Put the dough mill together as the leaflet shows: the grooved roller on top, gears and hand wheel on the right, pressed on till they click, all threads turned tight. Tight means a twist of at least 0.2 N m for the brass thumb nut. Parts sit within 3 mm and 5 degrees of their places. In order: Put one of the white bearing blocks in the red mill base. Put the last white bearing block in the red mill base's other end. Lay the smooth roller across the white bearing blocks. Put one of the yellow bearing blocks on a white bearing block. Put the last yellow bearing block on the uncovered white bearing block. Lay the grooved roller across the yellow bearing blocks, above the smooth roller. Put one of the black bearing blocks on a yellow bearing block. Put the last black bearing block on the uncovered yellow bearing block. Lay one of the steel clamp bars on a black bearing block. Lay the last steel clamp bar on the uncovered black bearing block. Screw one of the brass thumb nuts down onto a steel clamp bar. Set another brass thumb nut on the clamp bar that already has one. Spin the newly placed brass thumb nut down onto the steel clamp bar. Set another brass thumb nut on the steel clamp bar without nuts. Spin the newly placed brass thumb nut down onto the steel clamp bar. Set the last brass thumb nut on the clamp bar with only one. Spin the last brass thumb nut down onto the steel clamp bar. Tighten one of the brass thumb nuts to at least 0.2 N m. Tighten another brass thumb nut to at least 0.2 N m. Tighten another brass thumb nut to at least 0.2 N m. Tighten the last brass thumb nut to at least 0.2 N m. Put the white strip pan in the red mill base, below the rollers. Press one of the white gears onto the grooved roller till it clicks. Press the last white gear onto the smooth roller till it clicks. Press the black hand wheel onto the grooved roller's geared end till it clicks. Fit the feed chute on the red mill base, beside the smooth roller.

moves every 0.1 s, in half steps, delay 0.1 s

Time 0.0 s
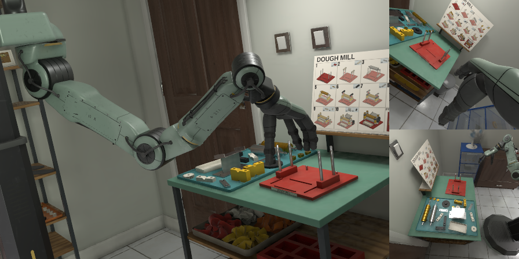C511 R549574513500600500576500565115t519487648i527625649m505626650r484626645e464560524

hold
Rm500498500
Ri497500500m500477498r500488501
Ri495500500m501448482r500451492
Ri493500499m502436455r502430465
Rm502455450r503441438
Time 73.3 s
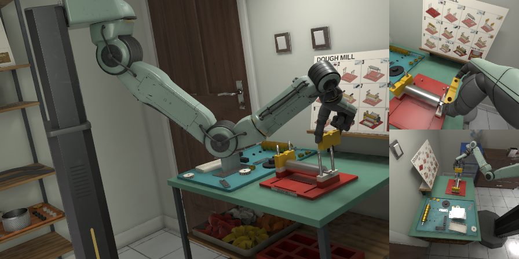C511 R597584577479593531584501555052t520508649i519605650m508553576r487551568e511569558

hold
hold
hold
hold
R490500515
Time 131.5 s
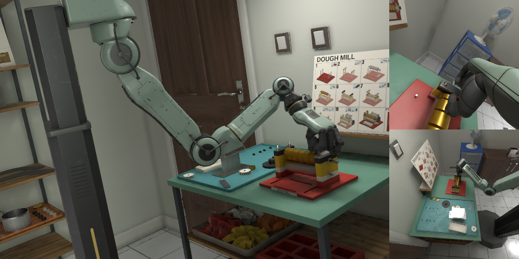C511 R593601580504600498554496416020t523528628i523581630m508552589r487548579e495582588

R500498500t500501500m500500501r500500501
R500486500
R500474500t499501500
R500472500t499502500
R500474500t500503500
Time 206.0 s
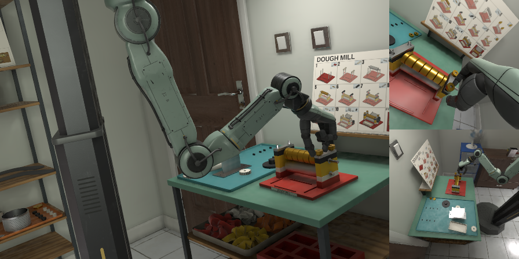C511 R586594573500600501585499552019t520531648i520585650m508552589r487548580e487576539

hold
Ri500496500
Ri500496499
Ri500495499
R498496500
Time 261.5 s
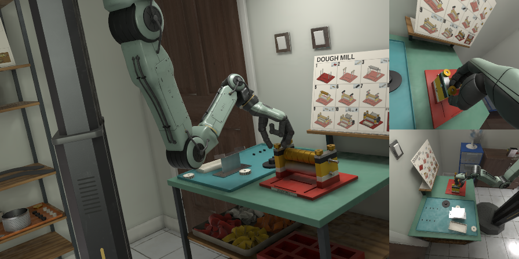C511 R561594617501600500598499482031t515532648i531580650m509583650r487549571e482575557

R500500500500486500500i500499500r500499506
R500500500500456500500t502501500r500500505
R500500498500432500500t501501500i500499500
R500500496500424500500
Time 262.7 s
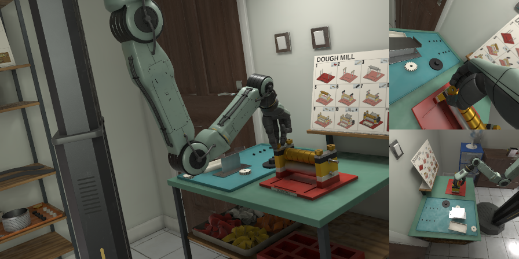C511 R561594617501600500551499586027t519533649i530579650m508580650r487548580e484576547

Rt500504500m500495500
Rt500501500i501500500m501500500
Rt502515496i499493498m500493497r500500498
Rt504529489i498486495m499487494r500500496
Rt504532487i497484494m499485493
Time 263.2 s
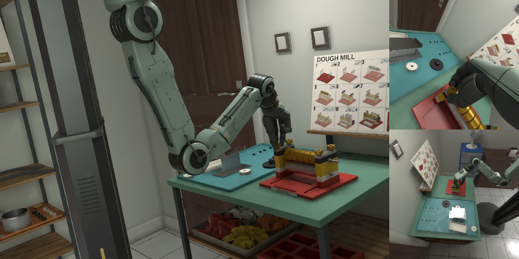C511 R561594617501600500550499586018t519537649i531575650m508575649r487548578e484576547

R500500500500518500500t504530488r500500496
R500500502500548500500t504531488i497484495m499484494r500500497
R500500502500566500500m499484493r500500497
R500500500500572500500t506534486i498484494m499482492r500501497
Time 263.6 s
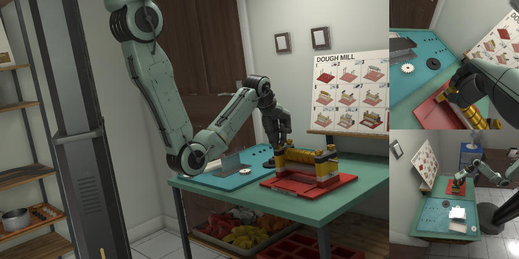C511 R561595617500600500564500577016t518539648i530573649m508575649r487548574e482576546

R500500498500572500500t509532487i498486495r500501497
R502500498500572500500t511530488i497487495m499483492r500501497
R502498498498554500500t513528490i496489496r500501497
R502498496498524500500t516526491m499484493
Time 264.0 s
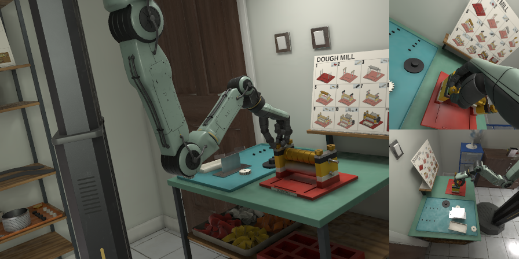C511 R560595617500600501594499533013t511541647i532570649m508575650r487549570e479577548

Rt517525491i497492497r500501498
R503498494500502500500t517524492m500485494r500502499
Rt517523492i498493497
Rt517522493m499486494
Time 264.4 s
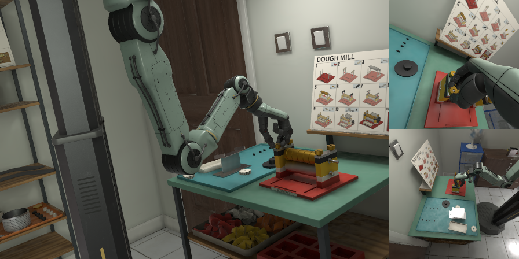C511 R560595617501600501597499523014t513540647i531570649m508575650r486551567e479576550

R502500496498522500500t516521493
R502500496500554502500
R502500496500572502500t512519494i498493498m500488495
R502500496500554500500t505508498i499497499m500495498
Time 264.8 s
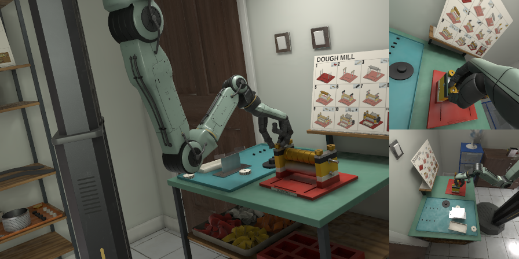C511 R561595617501600501600499498015t515539648i532571649m508575650r486552567e481575555

Rt501500500i500501500m500499500
R501500494498506502500t501500500m499500500
Ri500502500
R500500496t499500500i499500500m500501500
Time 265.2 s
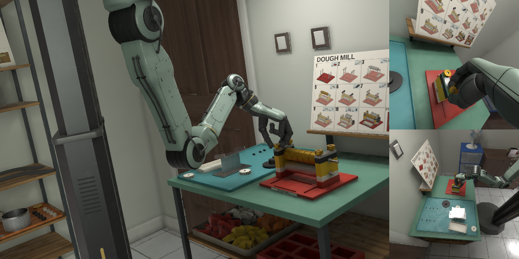C511 R561594617501600500598499482020t516536648i533573649m508577650r486552567e482575557

Rt499499500i499501500m500502500
Rt500495500i499506500m500506500r500499502
Rt502494500i499508500m500504500r500497507
Rt503496500r500497508
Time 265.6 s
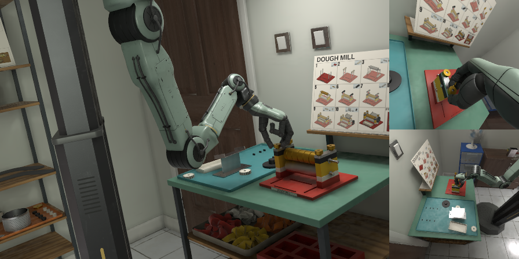C511 R561594617501600500598499481027t516533648i531577649m507581650r487551569e482575557

R500500500500498500500t503499500i499502500r500498508
R500500500500474500500r500499505
R500500500500442500500r500500503
R498500498500428500500m501500499r500500502
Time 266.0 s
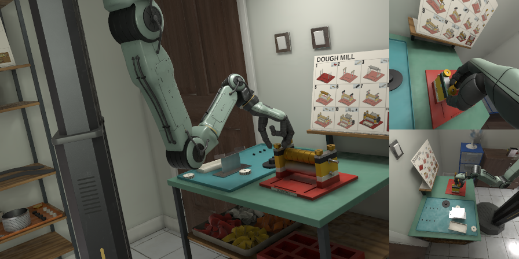C511 R561595617500600500600500496032t519531648i530581649m507582650r487548578e481576553

R498500496500426500500
R500500498502426500500i500500501
R502500500502428500500
R500500500500428500500
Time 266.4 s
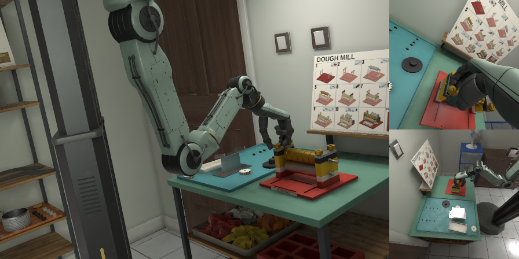C511 R561594617500600499587500549032t519531648i530581650m508581649r487548579e480577547

R500500500500428500500
R502500498502432500500t500501500i500497499m500499500
R502500498502458500500t500505500i500494499m500496500
Rt500508500m500492501
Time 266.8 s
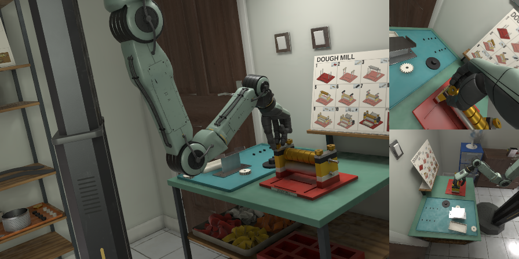C511 R561595617501600499555500583031t519531648i530581650m508581649r487548579e484576547

R498500500t500504500i500496500m500496500
Rt500503500i500502500m500496500
Rt501505499i500498500m500497499
Rt502520494i499491497m499490496r500500497
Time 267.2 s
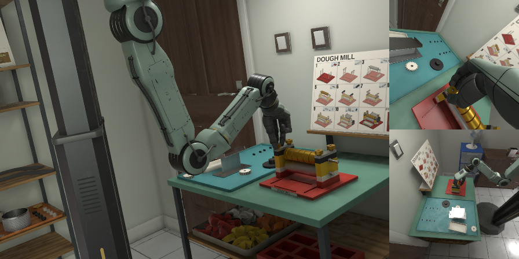C511 R561594617501600500551499586021t519536649i531577650m508575650r487548579e484576547

Rt503526490i498487496m499487494r500500496
R500500500500504500500t502521493i499490497m499489496
R500500502500530500500t503524491i498489496m499488495r500500497
R500500502500558500500t504525490i498488496r500500497
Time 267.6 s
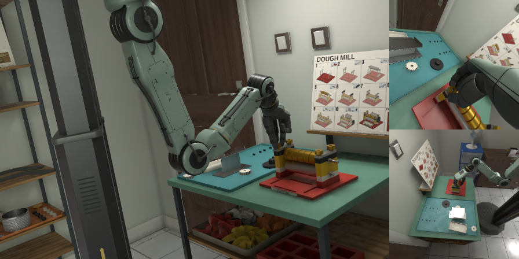C511 R561595616501600500554500584016t519539648i531575649m508573649r487548576e483576547

R500498502500570500500t505529488i498487495m500486493r500500497
R500498500500572500500t508528489i498488496m500486494r500501497
R500498500500572500500t511528489i498488496m499484493r500501497
R500498500500568500500t514532487i497487496m498481491r500501497
